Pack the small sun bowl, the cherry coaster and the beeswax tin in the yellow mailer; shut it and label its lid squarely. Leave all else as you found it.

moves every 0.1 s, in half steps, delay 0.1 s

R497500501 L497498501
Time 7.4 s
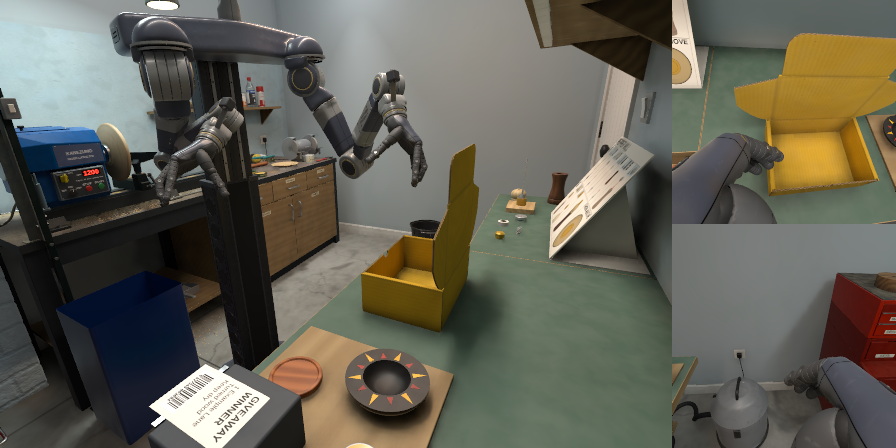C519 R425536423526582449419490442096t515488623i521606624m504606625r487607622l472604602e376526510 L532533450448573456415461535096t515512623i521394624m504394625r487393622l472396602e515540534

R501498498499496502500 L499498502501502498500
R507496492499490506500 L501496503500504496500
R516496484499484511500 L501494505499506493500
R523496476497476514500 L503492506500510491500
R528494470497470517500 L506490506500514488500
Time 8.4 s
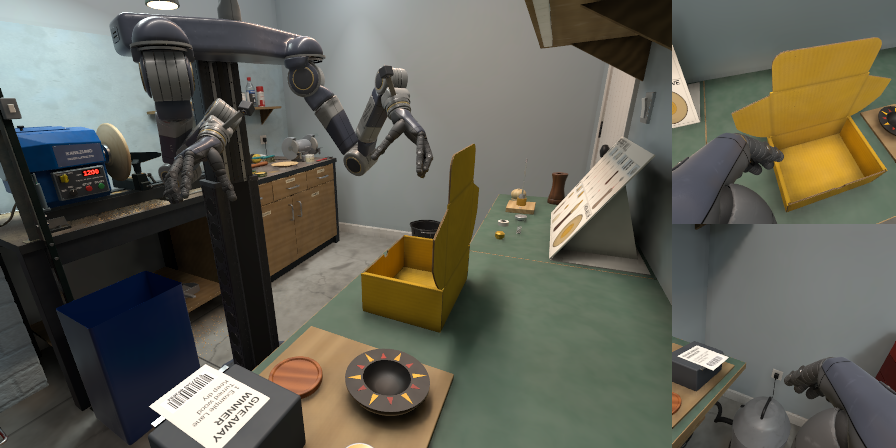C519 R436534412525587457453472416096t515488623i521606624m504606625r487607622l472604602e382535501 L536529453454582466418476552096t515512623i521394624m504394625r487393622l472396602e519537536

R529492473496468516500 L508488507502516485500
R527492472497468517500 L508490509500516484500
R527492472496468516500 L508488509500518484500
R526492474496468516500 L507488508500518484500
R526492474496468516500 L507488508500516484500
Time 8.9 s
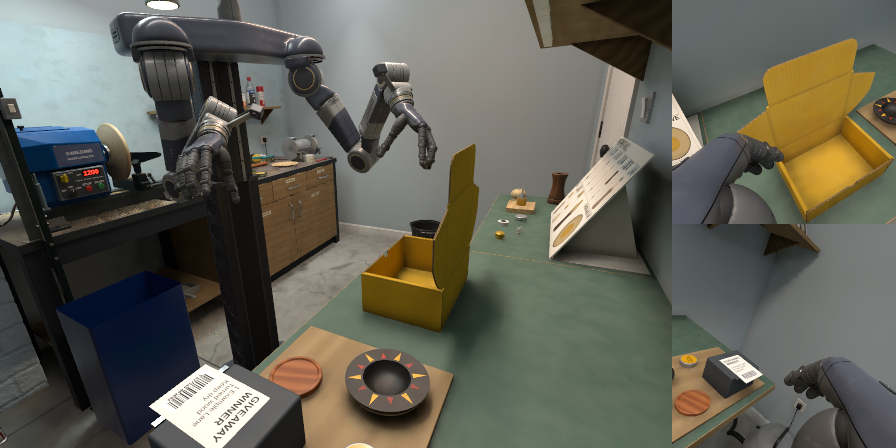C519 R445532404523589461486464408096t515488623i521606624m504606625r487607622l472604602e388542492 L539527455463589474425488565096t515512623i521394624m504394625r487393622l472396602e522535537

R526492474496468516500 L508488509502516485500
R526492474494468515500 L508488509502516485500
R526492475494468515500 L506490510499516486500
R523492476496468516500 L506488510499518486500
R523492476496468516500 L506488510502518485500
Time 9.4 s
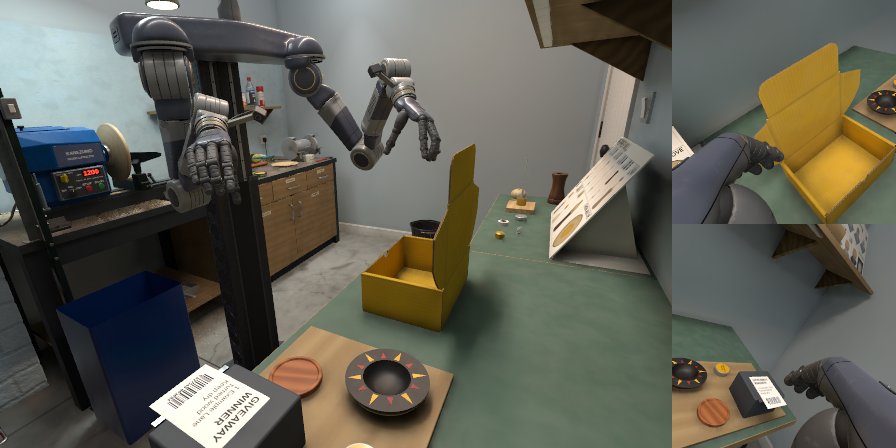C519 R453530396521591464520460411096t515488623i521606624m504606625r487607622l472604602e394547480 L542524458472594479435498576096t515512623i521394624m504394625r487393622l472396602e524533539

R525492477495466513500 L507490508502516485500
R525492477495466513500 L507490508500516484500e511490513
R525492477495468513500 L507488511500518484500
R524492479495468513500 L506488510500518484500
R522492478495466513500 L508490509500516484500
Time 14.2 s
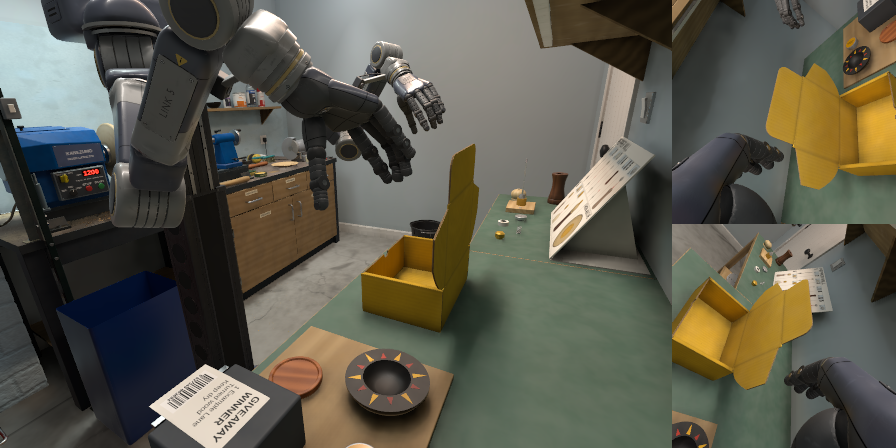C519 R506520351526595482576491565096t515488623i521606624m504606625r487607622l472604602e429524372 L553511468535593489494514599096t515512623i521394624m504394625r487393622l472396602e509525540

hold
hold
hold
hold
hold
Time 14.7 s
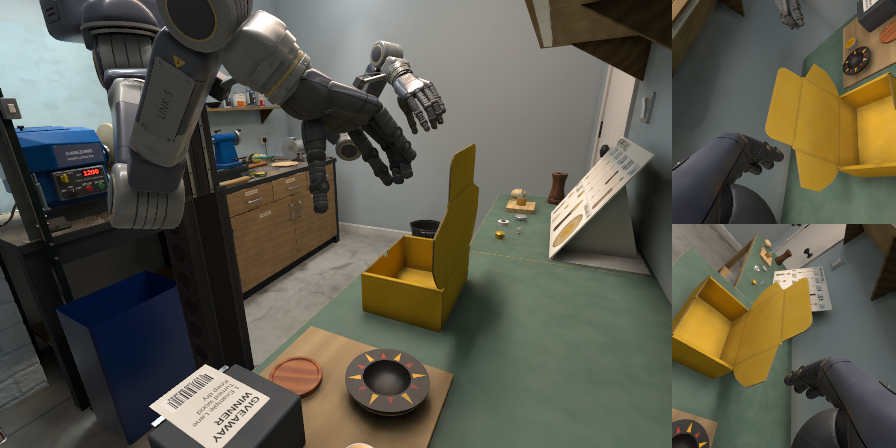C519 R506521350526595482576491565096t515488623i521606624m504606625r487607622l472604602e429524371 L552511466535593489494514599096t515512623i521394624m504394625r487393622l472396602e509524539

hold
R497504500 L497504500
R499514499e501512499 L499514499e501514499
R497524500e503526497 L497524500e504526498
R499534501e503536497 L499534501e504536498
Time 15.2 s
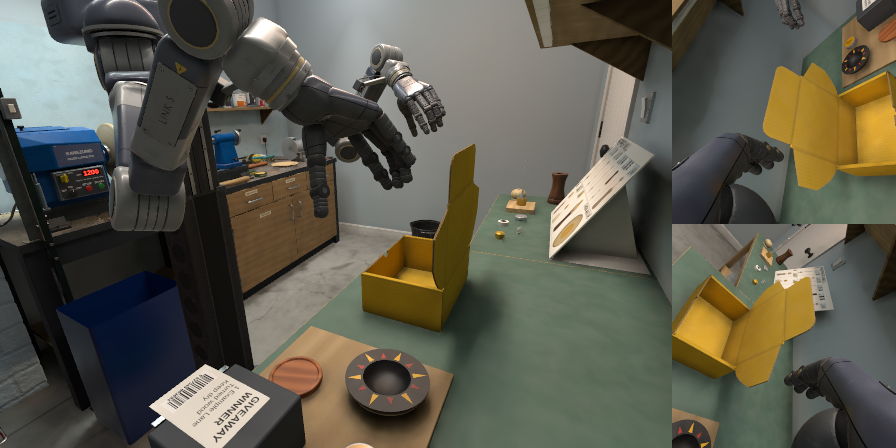C519 R506523350526595482576491565096t515488623i521606624m504606625r487607622l472604602e428525372 L552514467535593489494514599096t515512623i521394624m504394625r487393622l472396602e509526539

R499542501e501542501 L499544501e499542499
R499552501e499546504 L499552501e493548499
R499548501e500544503 L499546501e496544499
R497540500e500540500 L496538502e501540499
R496536502e501538499 L496538502e501538499
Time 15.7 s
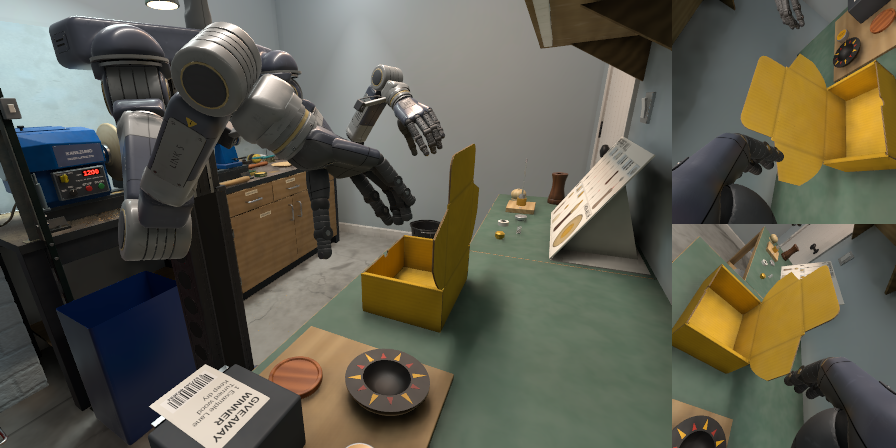C519 R506536350526595482576491565096t515488623i521606624m504606625r487607622l472604602e428537372 L553526467535593489494514599096t515512623i521394624m504394625r487393622l472396602e508538539

R499538501e501538499 L497540500e501540499
R499540501e501540499 L499540501e501540499
R499540501e501540499 L499540501e501540499
R497536500e501538499 L499536501e503538500
R497536500e501538499 L497536500e503536500
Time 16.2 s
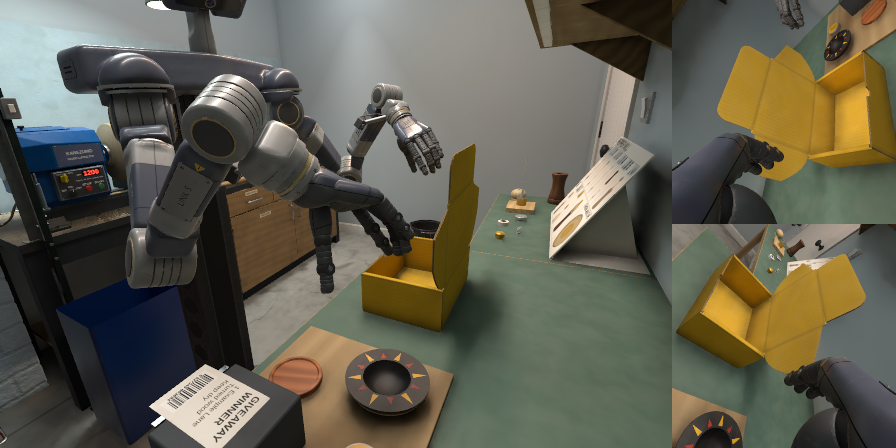C519 R506547350526595482576491565096t515488623i521606624m504606625r487607622l472604602e428549372 L552538467535593489494514599096t515512623i521394624m504394625r487393622l472396602e508550539

R499536501e503538500 L497536500e503538500
R499540501e503540500 L499540501e501540499
R499540501e501540499 L499540501e501540499
R499538501e501540499 L499540501e501540499
R497538500e500540500 L499540501e501540499
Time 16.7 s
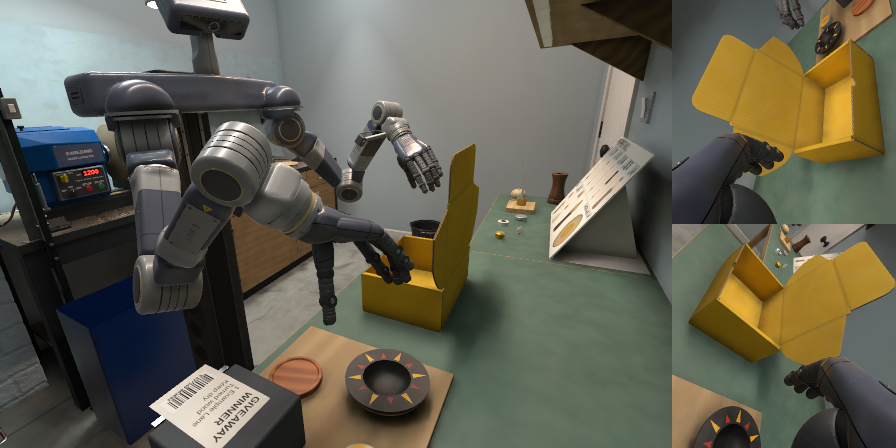C519 R506559350526595482576491565096t515488623i521606624m504606625r487607622l472604602e428560372 L552549467535593489494514599096t515512623i521394624m504394625r487393622l472396602e508561539

R496536502e501538499 L497536500e503538500
R499528501e504534496 L497526500e508530500
R499516501e504520496 L499514501e508518500
Re503508497 L499504501e504506498
hold
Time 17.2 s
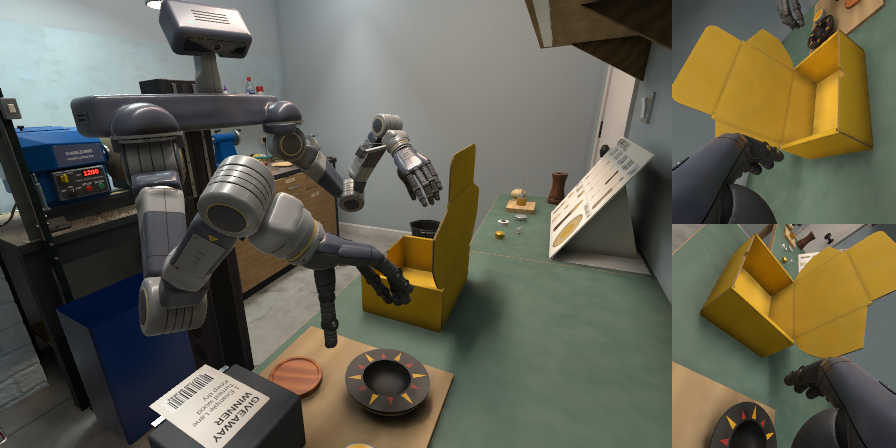C519 R506566350526595482576491565096t515488623i521606624m504606625r487607622l472604602e429569371 L553556467535593489494514599096t515512623i521394624m504394625r487393622l472396602e510570539

hold
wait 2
Ri500501500
Rt500495498i500506497m500503498r500501500
Rt499488494i500515492m500510494r500506497l500503498
Rt499482489i500520487m500518488r500510494l500507495
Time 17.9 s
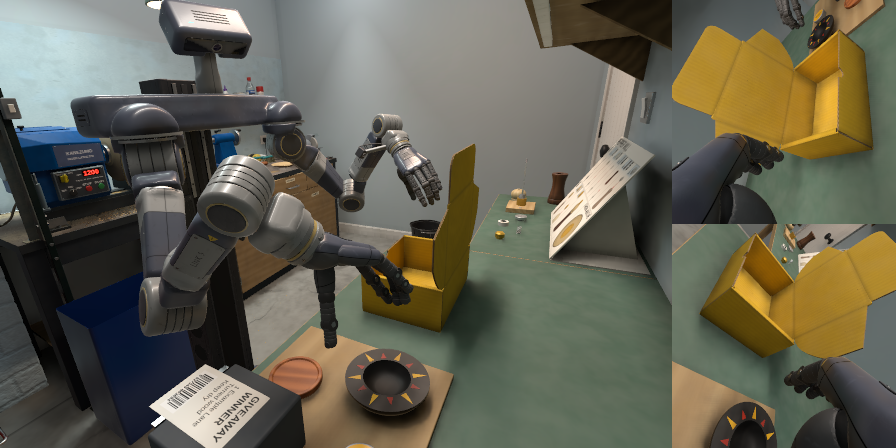C519 R506566350526595482576491565096t515487623i521606624m504607625r487607622l472604602e429569371 L552556467535593489494514599096t515512623i521394624m504394625r487393622l472396602e510570539

Rt501481486i500520486m500518487r500519487l498515488
Rt499488490m500510492r500514489l498516486
Rt500494494i500506494m500507494
Rt500498497i500502497r500506494
Rr500505496l499504495
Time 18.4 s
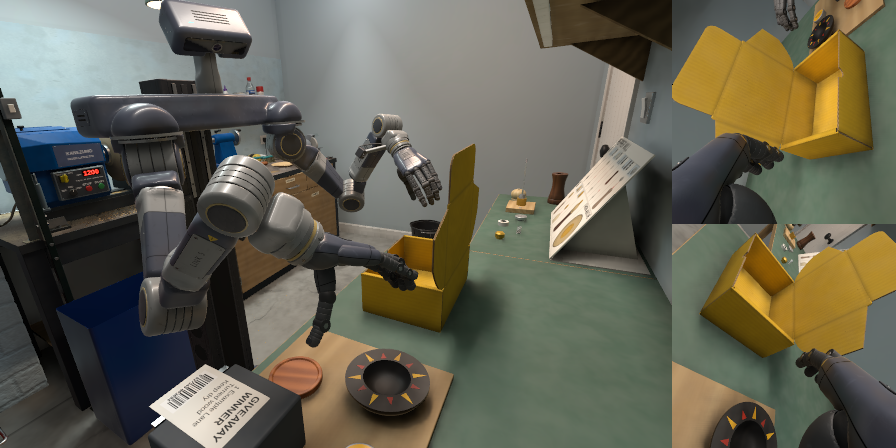C519 R506566350526595482576491565096t514465608i521629609m504627611r487625609l470620589e429569371 L552556467535593489494514599096t515512623i521394624m504394625r487393622l472396602e510570539

R500500500500498500500t500504504i500493505m500495504r500497503l501498503
R503508497499494501500i500494505m500495505r500496504
R508516491499488504500t500504504i500495504m500495504r500495504 L499500501
R514526486499480507500t500503502i500499500m500501500r500498502
R519536483499472507500t500506503i500497502m500498500
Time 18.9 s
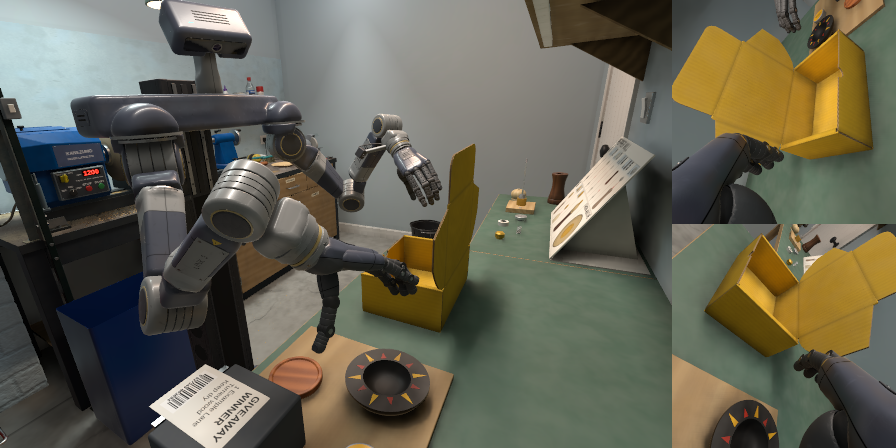C519 R507568349526595483573493568096t515468611i521624612m504625613r487625609l471619591e429568371 L552556467535593489494514599096t515512623i521394624m504394625r487393622l472396602e510570539

R519544483497470509500t500502501i500500501m500499501
R517546485496476507500t500503501i500498501m500498501
R511542491499486504500t500496498i500501500m500500501
R503532497499494501500t500499500i500499501
Rt500505503i500496502m500498500
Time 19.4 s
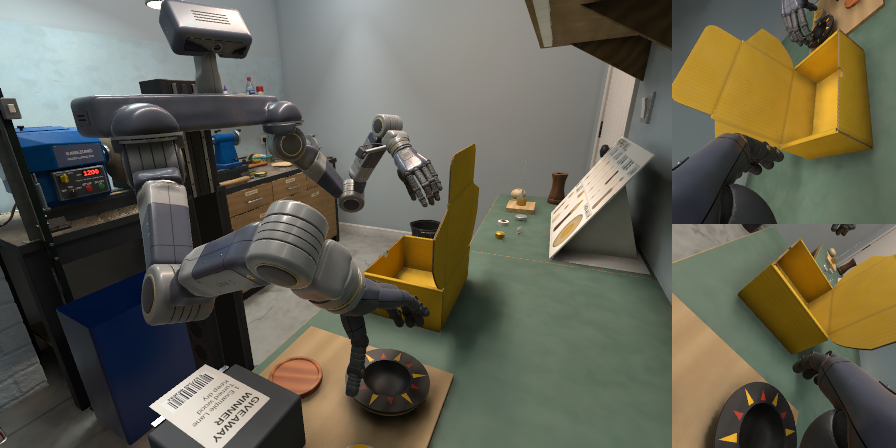C519 R512579345522597487556498583096t515472613i521622614m504624614r487624611l471618591e434563368 L553557467535593489494514599096t515512623i521394624m504394625r487393622l472396602e509570539

R497502500t500500501i500500499m500499500
hold
R499500501
R499502501i500501500
R499510501
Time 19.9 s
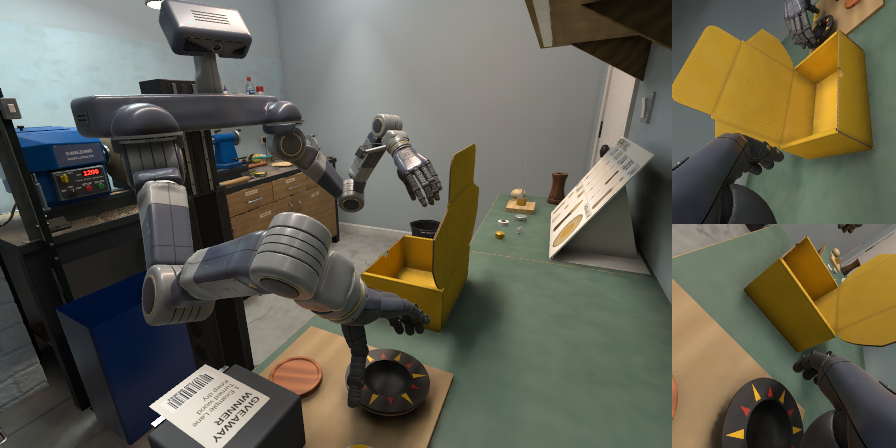C519 R512582345522597487555499584096t515471613i521622613m504623614r487624611l471619591e434563368 L552556467535593489494514599096t515512623i521394624m504394625r487393622l472396602e509570539

R497520500
R497524500
R497522500
R497520500
R497516500
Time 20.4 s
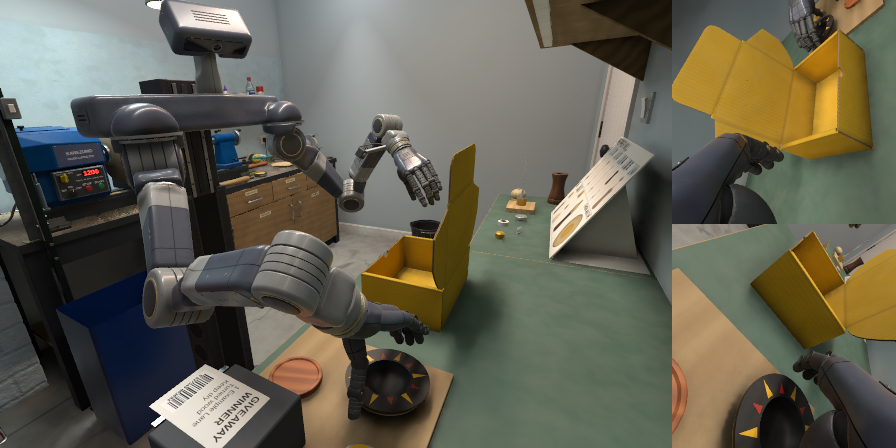C519 R512587345522597487555499584096t515470613i521623613m504623614r487624611l471619591e433565370 L552556467535593489494514599096t515512623i521394624m504394625r487393622l472396602e509570539

R499508501
hold
hold
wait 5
Rt500505503i500495504m500496504r500494504l501495505
hold
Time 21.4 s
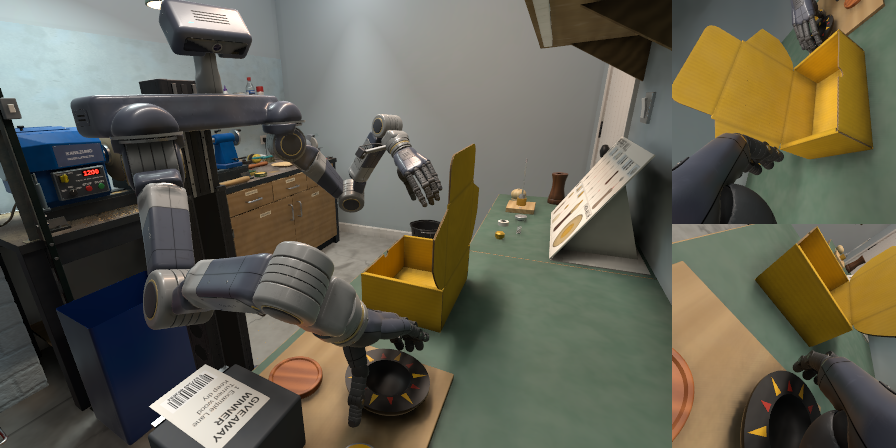C519 R512590345522597487555499583096t515470613i521622613m504623614r487624611l471618591e433566370 L552556467535593489494514599096t515512623i521394624m504394625r487393622l472396602e509570539

Ri500494504m500496504r500495504l500495505
Rt500502501i500494504m500495504r500495503l500495504
Rt500502501i500494504m500494504r500495503l500495504
Rt500502501i500495503m500494503r500495503l500496503
Rt500504502i500494504m500494503r500496503l500494504
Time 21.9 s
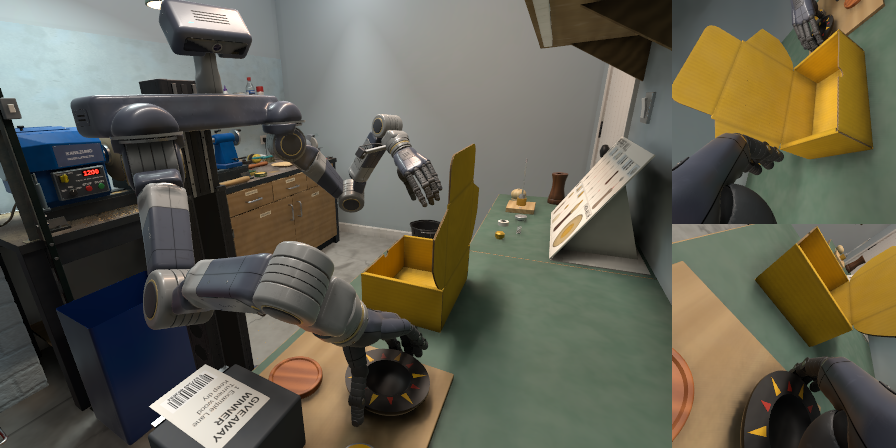C519 R512590345522597487555499583096t515476617i521613620m504614621r488614617l472609599e433566370 L552556467535593489494514599096t515512623i521394624m504394625r487393622l472396602e509570539

Rt500505502i500494503m500495503r500496503l500493504
Rt500504503i500499501m500495503r500495503
R497498500t500499500i500500499m500495502r500494502l500498501
Rt501498499m500494501r500494501l500501500
Rr500495501
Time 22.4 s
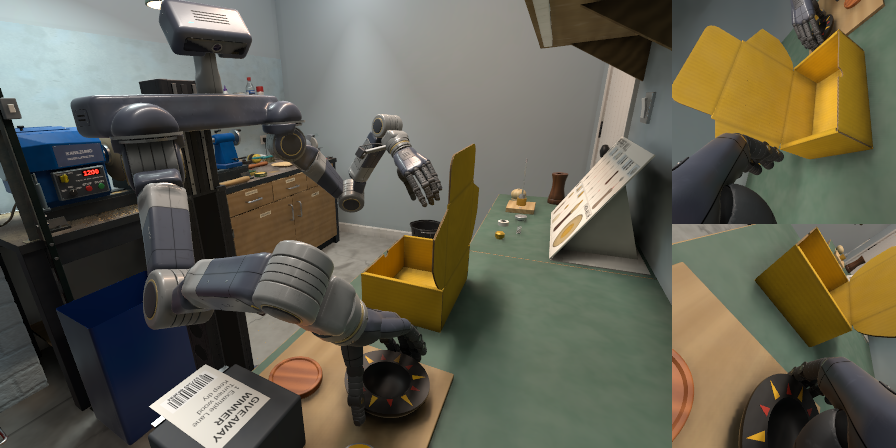C519 R512589345522597487555499583096t514479619i521611622m504607625r488608621l472602603e433566370 L552556467535593489494514599096t515512623i521394624m504394625r487393622l472396602e509570539

Ri500501500m500495500r500494500
Ri500502499m500495500r500495500l500498501
Rm500495500r500495500l500497502
Rm500499500r500501500
Rt499509504i500496502r500501500
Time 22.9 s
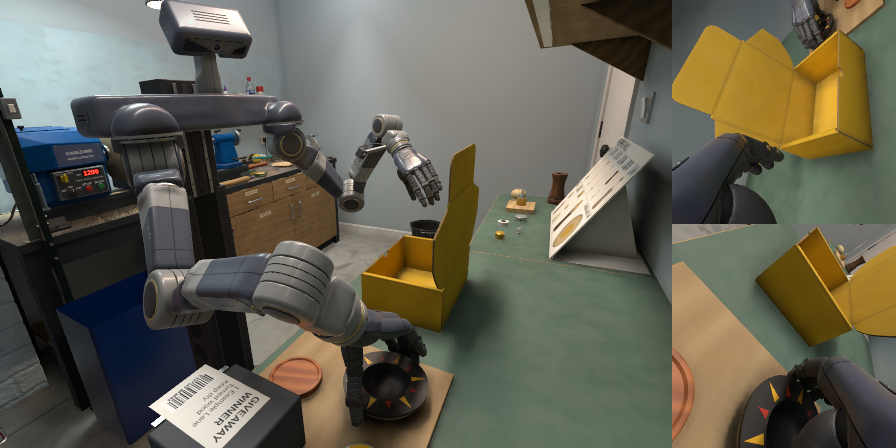C519 R512589345522597487555499583096t516477617i521611621m504600625r488600621l472601604e433566370 L552556467535593489494514599096t515512623i521394624m504394625r487393622l472396602e509570539

Rt499518505i500492503m500497500r500499500
Rt500524506i500488504m500493501r500496501
Rt500519504m500490501r500494501
Rt498515503i500491503m500488501r501491502
Rr501492502
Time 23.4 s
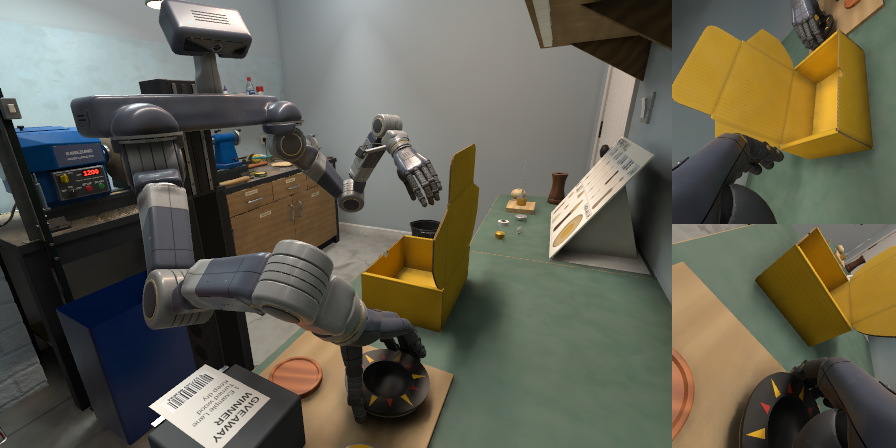C519 R512589344522597486555499583096t517485621i521607623m504603625r487603621l472599605e433566370 L552556467535593489494514599096t515512623i521394624m504394625r487393622l472396602e509570539

Rt496514502m501487501
hold
Rt495513502i499488503r501492502
R499496504
R497478506
R498456514501500499500t494512502i500490503
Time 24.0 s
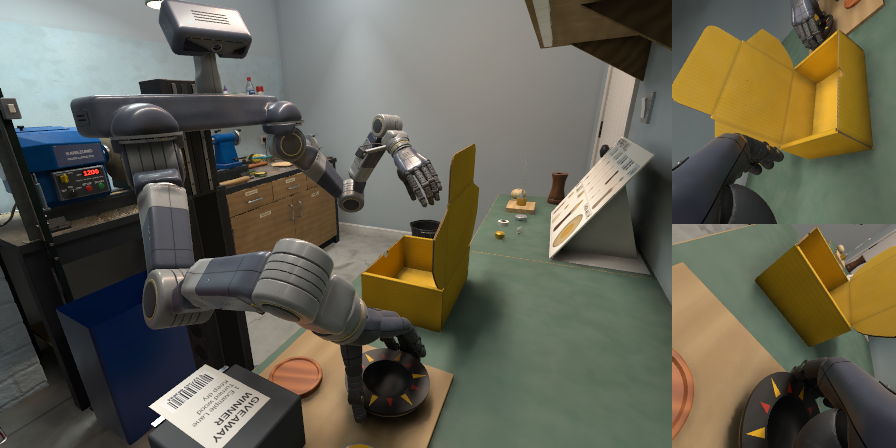C519 R512589345522597486555499583096t517485622i521608622m504604625r487604621l472599605e433566370 L552556467535593489494514599096t515512623i521394624m504394625r487393622l472396602e509570539

R491438536
R486432558
R483434575500498500500
R486440587
R491444591t494512501e499500499
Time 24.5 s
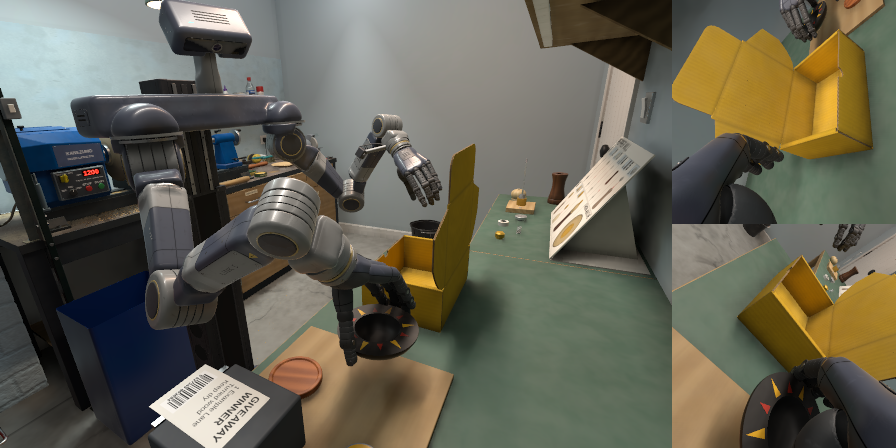C519 R509573356523596487555499584096t516485621i521607622m504603625r487604621l472599605e433567371 L552556467535593489494514599096t515512623i521394624m504394625r487393622l472396602e509570539

R499450593e493486482
R515460594501498501500e508482488
R532474594e530486506
R550492592e543492519
R563504585501498499500t497510502m501487501
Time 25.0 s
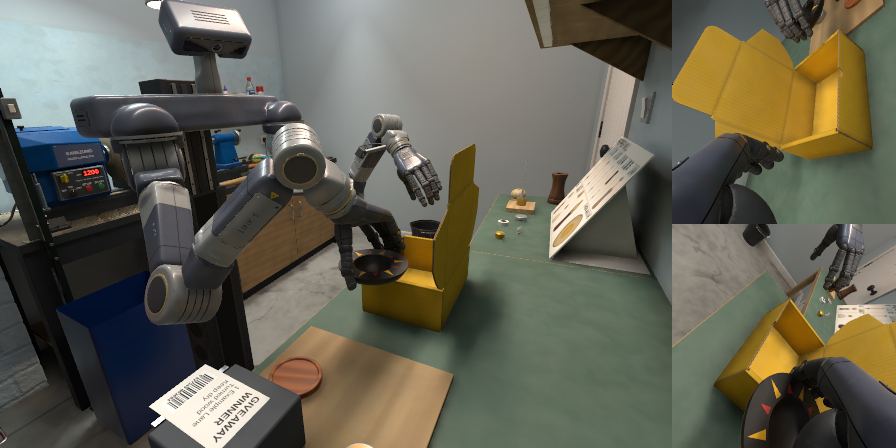C519 R512562382522597487554499584096t514485621i521607623m504603625r487603622l472599605e436564370 L552556467535593489494514599096t515512623i521394624m504394625r487393622l472396602e509570539

R570510578
R571514573
R570518572
R564516566
R551512551499498499500
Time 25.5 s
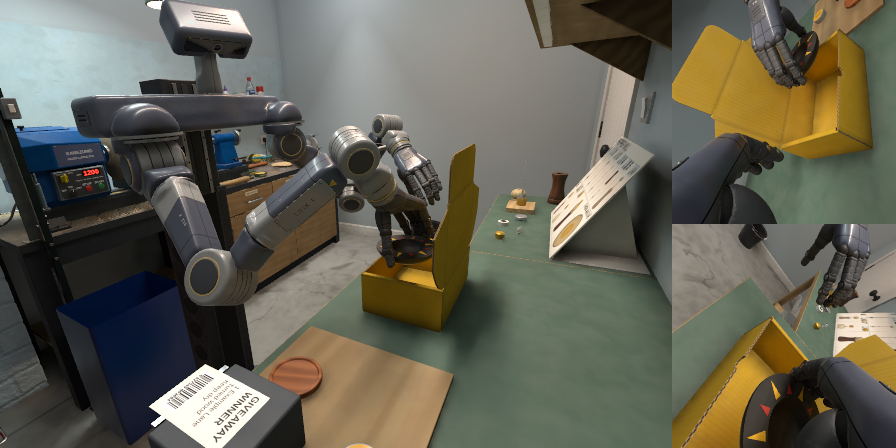C519 R532565404522597488553499585096t515484620i521606623m504602625r488603622l472599605e450561378 L553557467535593489494514599096t515512623i521394624m504394625r487393622l472396602e510570539

R532506533
R512502514t498512503
R500500503501500499500 L496498499
R497498497
hold
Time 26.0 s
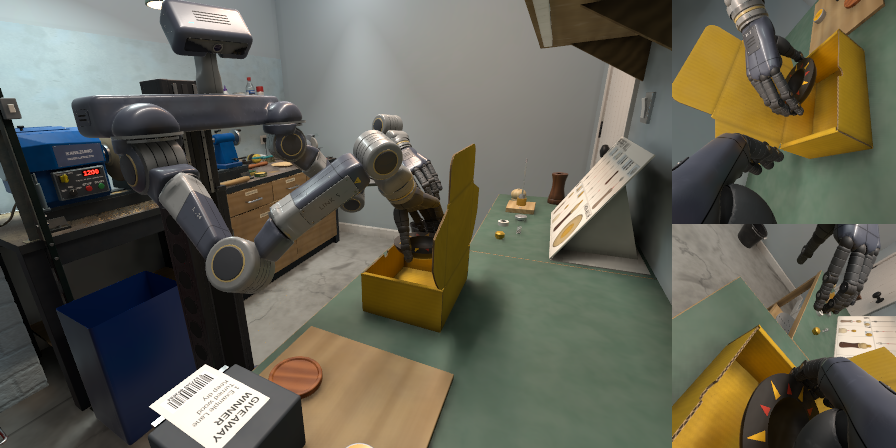C519 R540567413522597487552499585096t515483620i521605623m504602625r488602622l472599605e455559383 L553557467535593489494514599096t515512623i521394624m504394625r487393622l472396602e510570539

hold
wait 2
R496498499
hold
hold
R497520500
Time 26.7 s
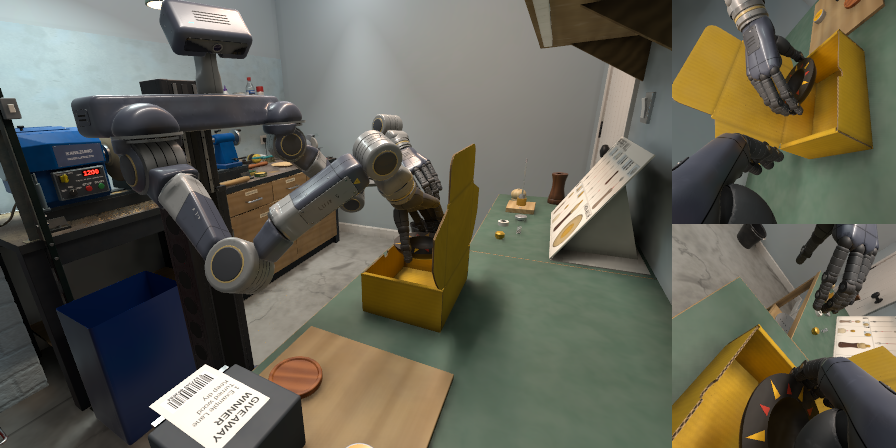C519 R540567412523597488552499585096t516483621i521605623m504602625r488602622l472599605e455560382 L553557467535593489494514599096t515512623i521394624m504394625r487393622l472396602e509570539

R497542500
R499560499
R499572499
R497570500e475528506
R497558500
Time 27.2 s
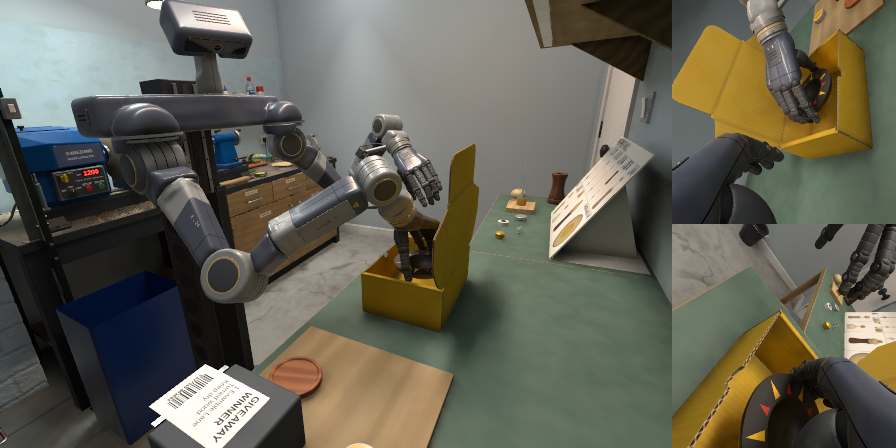C519 R540580412523597488552498585096t516483621i521605623m504602625r488602622l472599605e451566385 L553557467535593489494514599096t515512623i521394624m504394625r487393622l472396602e510570539

R496540499t498513502i498492502
R496526499
hold
hold
R497500500
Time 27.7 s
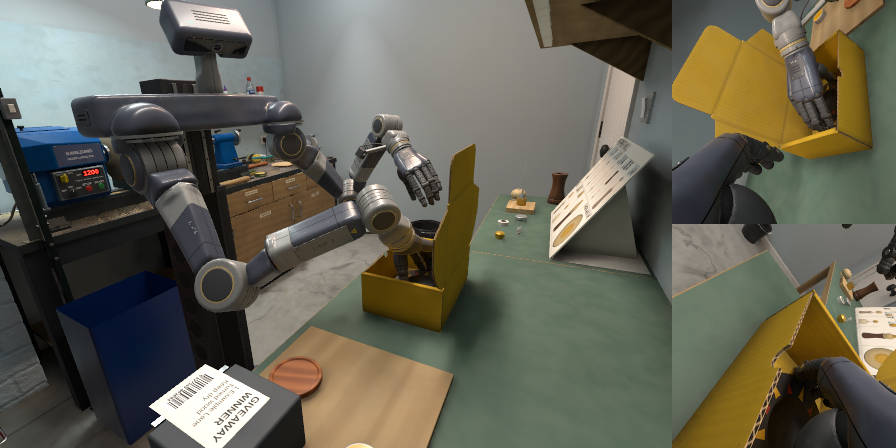C519 R540591412523597488552499585096t517484621i520606623m504602625r487602622l472599605e447570386 L552556467535593489494514599096t515512623i521394624m504394625r487393622l472396602e509570539

hold
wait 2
Rt498506502i500496502m500494501r501497501
Rt501500500i500500501m500499500r500500501l500501500
Rt500499499i500501499m500501500r500502500
Rt500498498i500501498m500503500r500503500l500502499
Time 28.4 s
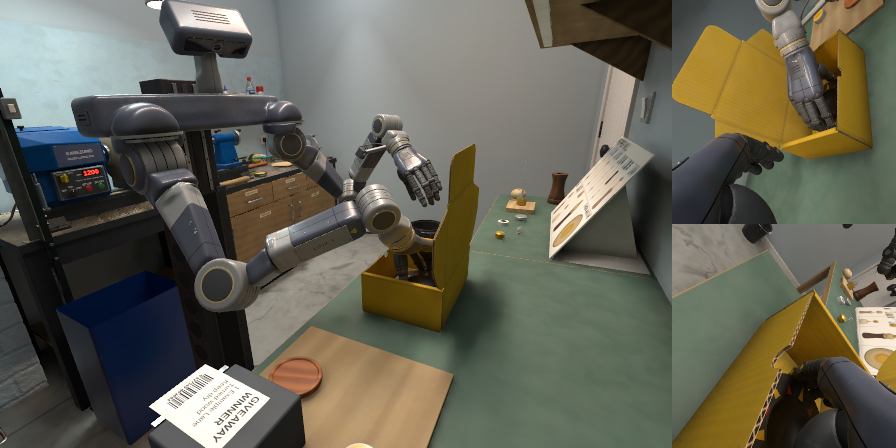C519 R540591412523597488552499585096t517483620i521608623m504602625r488603622l472599605e447570386 L553557467535593489494514599096t515512623i521394624m504394625r487393622l472396602e509570539

Rt499497499i500503498m500504500r500504499l500503498
Rt502493496i500509494m500512494r500512494l500509494
Rt499493496i500509495m500515491r500510494l500514490
Rt498496498r500507495l500513491
Rt497499499i500503499r500507496
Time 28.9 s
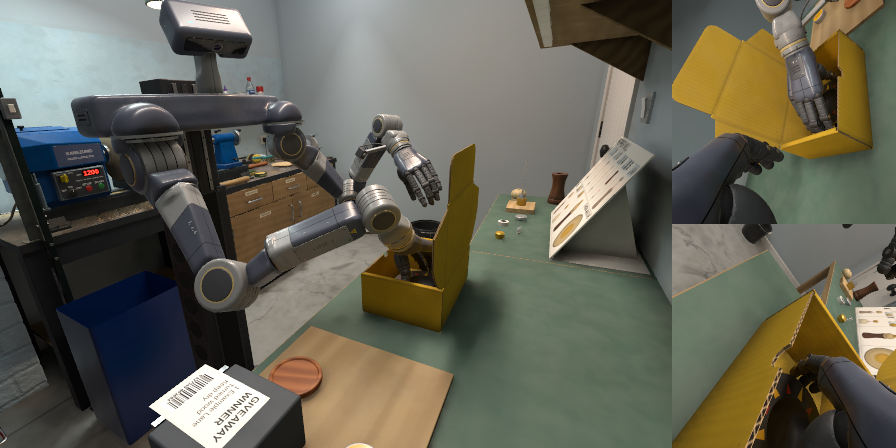C519 R540591412523597488552499585096t518475616i521615617m504615620r487614618l473606601e447570386 L552556467535593489494514599096t515512623i521394624m504394625r487393622l472396602e509570539

Rr500505497l499504496
Rl499503497
Ri500501500
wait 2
R499480501
R499458501
